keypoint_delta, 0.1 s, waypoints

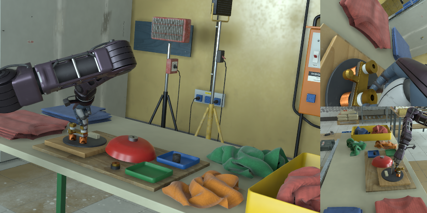R -250 402 1503, 23 97 12, -51 1 86, 9, tips 11 24 104, 13 55 105, 5 36 56, -8 34 51, -17 33 46. Base. Camera 505, 2 20 98, 100 -7 0

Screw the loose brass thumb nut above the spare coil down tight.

R498500526483499456526499443t502513496i502486496m500500498r500500497l500500498 B500500500
